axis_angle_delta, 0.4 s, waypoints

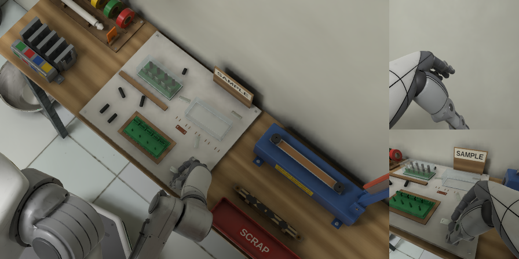R 357 -304 30, 8 52 -85, 99 -16 0, 0, tips 18 40 123, 19 61 124, 7 47 73, -11 45 65. L 442 55 699, 36 -89 -28, -91 -26 -33, 104, tips 9 10 133, 25 -112 135, 7 -113 135, -11 -113 131. Camera -13 -516 1665, 29 13 -95, 44 -90 1

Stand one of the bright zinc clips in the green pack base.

right position: 1.5 3.1 2.2; rotation: -0.68 -0.48 0.56 14.3; thumb: 0.0 0.3 -0.1; index: 0.0 -0.4 -0.2; middle: 0.0 0.0 0.0; ring: 0.0 0.0 0.0
left position: 0.0 0.0 0.0
